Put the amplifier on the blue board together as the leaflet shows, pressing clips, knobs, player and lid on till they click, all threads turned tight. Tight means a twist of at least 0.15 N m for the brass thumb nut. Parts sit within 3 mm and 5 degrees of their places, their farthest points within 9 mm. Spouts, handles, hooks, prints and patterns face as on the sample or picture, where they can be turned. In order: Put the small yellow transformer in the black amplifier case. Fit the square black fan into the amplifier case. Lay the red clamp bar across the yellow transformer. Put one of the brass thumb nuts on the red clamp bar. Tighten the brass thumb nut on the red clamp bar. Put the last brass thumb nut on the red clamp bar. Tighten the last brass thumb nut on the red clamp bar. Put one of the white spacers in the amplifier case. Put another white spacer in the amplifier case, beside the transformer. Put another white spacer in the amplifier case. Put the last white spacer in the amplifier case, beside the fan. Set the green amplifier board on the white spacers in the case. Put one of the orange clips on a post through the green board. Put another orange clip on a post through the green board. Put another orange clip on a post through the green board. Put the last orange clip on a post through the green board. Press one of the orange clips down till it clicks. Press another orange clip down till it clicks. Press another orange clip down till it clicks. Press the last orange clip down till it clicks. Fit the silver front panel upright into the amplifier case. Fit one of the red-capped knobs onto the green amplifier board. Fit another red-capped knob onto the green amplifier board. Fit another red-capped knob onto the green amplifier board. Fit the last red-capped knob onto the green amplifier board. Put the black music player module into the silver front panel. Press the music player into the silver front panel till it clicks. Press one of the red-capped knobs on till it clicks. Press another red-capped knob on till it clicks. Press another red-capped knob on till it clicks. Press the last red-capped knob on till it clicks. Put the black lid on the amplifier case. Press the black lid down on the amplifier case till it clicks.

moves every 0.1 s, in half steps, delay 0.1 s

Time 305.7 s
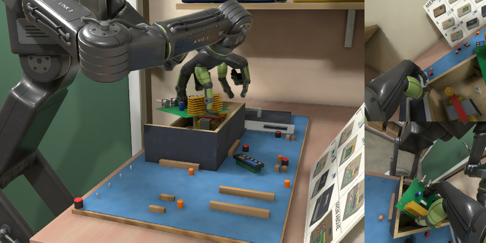C516 R506557485502600497429503570067t515506624i523588626m507588626r490543556l478542551e466516432 L538558527517598494407518533008t515469624i516436625m506456574r490460566l479461560e485542608

R493512523500462500500e532470519
R493514521500464500500e529478522
R495520522502464500500e525486524
R495528518500468498500e523490523
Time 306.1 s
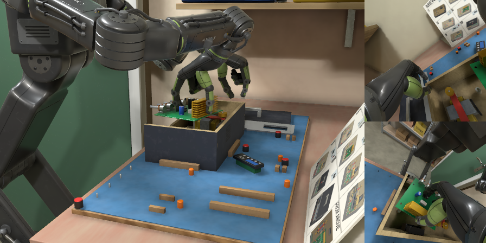C516 R505561490502600498412503547067t515506624i523588626m507588626r490543556l478542551e472512437 L538558527517598494407518533008t515469624i516436625m506456574r490460566l479461560e485542608

R496538512500480498500e513504520
R497546508500488500500e506516517
R495542503
R498532500
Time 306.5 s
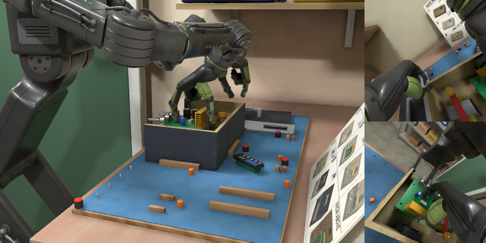C516 R505570492502600499406503533067t515506624i523588626m507588626r490543556l478542551e474514440 L538558527517598494407518533008t515469624i516436625m506456574r490460566l479461560e485542608

R498514502
R498502502
hold
hold
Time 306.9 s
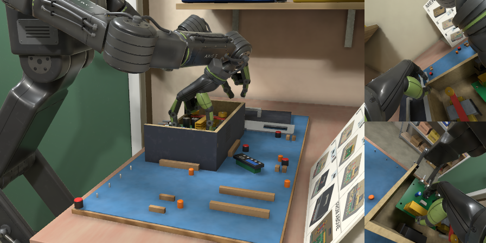C516 R505573492503600499406503534067t515506624i523588626m507588626r490543556l478542551e474515441 L538557527517598494407518533008t515469624i516436625m506456574r490460566l479461560e485542608

R498496500504500499500
R498498500507500497500
R496502497507500497500
R496504497508500499500t503529497m499487498
R498506500
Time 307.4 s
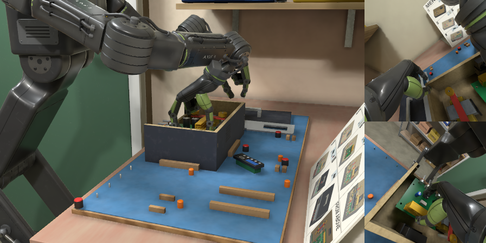C516 R505574492504600503406503534067t516506624i523588626m507588626r490543556l478542551e472516439 L538558527517598494407518533008t515469624i516436625m506456574r490460566l479461560e485542608

R498508500502500498500
R498506502
R498504502
R498502502
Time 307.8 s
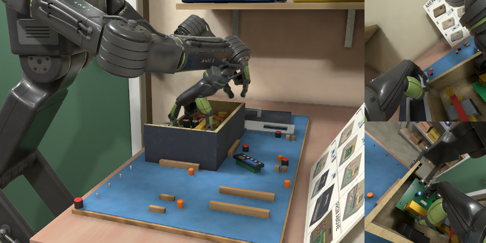C516 R505576492504600505406503534067t517506624i523588626m506587625r490543556l478542551e472517439 L538558527517598494407518533008t515469624i516436625m506456574r490460566l479461560e485542608

R498500502500500500500
hold
hold
R500500500t501530497i499483499
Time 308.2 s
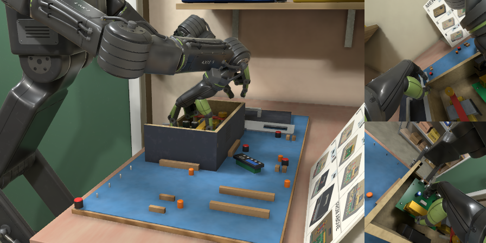C516 R504577492504600505406502533067t516506624i523588626m506587625r490543556l478542551e472517439 L538558527517598494407518533008t515469624i516436625m506456574r490460566l479461560e485542608

R500504500
R498504500
hold
hold
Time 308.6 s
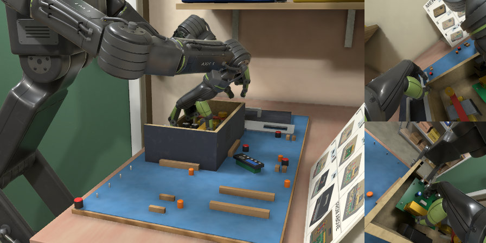C516 R504578492504600505406502534067t515506625i523588626m506587626r490543556l478542551e472518439 L538558527517598494407518533008t515469624i516436625m506456574r490460566l479461560e485542608

hold
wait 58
Rt501527497i499484499m499488498 L501488504
Rt501512500i500493500m500495499 L509482511
Rt500499500i500501500m500501500 L525494526
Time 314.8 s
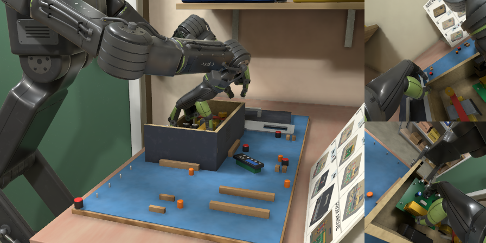C516 R504578492504600505406502534067t515506625i523588625m506587626r490543556l478542551e472518439 L538556528517598494407519533008t515469624i516436625m506456574r490460566l479461560e486541608

R500498502t500497500i500503500m500502500 L541516540
Rt500496500i500504500m500504500 L554534550
R498498502t500496500i500505500m500505500r500498502l500499501 L563544557500500498500
Ri500503500r500498506l500498505 L566542560
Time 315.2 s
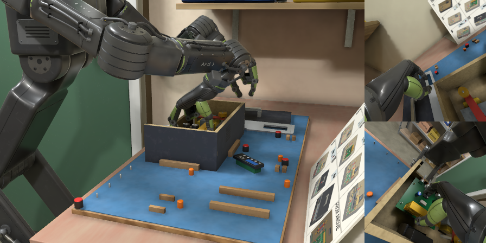C516 R505578492504600505406502534075t515501625i524592625m506591626r490543556l478542551e472518439 L548561537517598494407518533008t515469624i516436625m506456574r490460566l479461560e484540616

R498496500i500501500r500500505l500499504 L565536558500500500500
R498484500r500500503l501499506 L550528547
R498470500r500500502 L534520533
R496464499500504500500r500500502l501499503 L514510516
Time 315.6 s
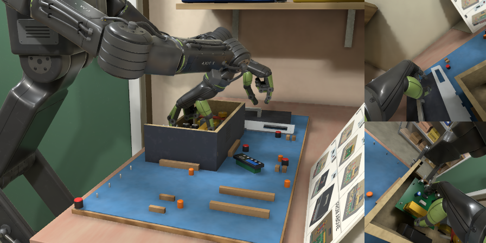C516 R505576492504600505406503534080t515499625i524594625m506594626r490541562l478540557e472516439 L560569548517598494407518533008t515469624i516436625m506456574r490460566l479461560e483538620

R496464499500506500500t500505500i500495500m500494500r500499504l500500502
R500466500500508500500t500511500i500489500m500488500
R502470498500510500500t499511500i500489500m500488500
R507476497500518498500t499511500i500489500m500488500 L498498500
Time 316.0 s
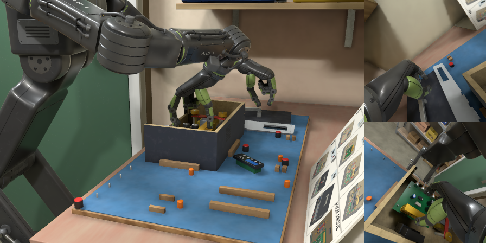C516 R505569492505600505408503538064t515507625i524586626m506585626r490540566l478539559e471514437 L562569549518598494407519533008t515469624i516436625m506456574r490460566l479461560e483538620

R513476496502526498500t500510500i500488500m500488500e494486485
R521476493502532498500t500510500i500488500m500487500
R528478490500536498500t500509500i500488500m500489500
R532480490500540498500t500510500i500494500m500494500
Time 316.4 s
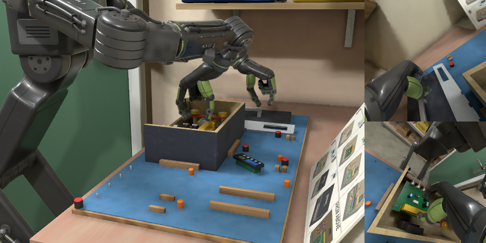C516 R509564491507600504417503556036t515519625i524571626m506570626r490540566l478539560e470512434 L562569549518598494407519533008t515469624i516436625m506456574r490460566l479461560e483538620

R536484489503540496500t500501499m500498499
R536486489503540496500t501510498i499493499m500494498r500500499l501500499
R534488489500538498500t500504499i500497499m500497499r500501500l501500500
R534490489500538498500t501513497i499494498m500494498r500500498l500500498
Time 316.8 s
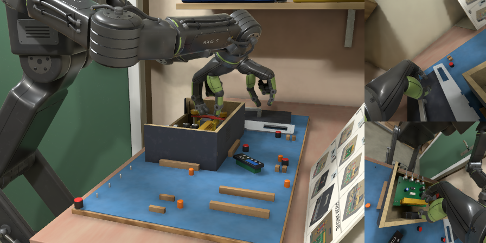C516 R517561488509600503438504578020t515528624i523563625m506563624r490540565l479539559e468511432 L562569549518598494407519533008t515469624i516436625m506456574r490460566l479461560e483538620

R536492489501540496500t500499501i501503500m500503501r500500501l500500501
R534494491501540496500t500503500i500499500m500499500r500500499l500499500
R534494491501538496500t499495502i501503502m500504502r500500501l500500501e495494493
R534496491503538496500i500502501e495494493
